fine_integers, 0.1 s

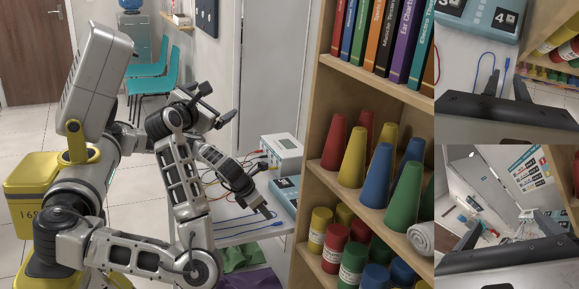R 370 42 1301, 49 87 -7, 77 -47 -42, 110. L 536 121 903, 55 18 -82, 30 -95 0, 30. Base. Camera 347 -863 1635, 3 89 -45, 100 -4 1
37030,4174,130097,-17136,-5455,-12326,11000,53592,12074,90309,-28734,-4439,-9098,3038,0,0,0

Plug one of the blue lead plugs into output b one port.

37025,4178,130100,-17136,-5456,-12326,11000,54373,12326,89709,-28738,-4434,-9095,3038,2,1,0
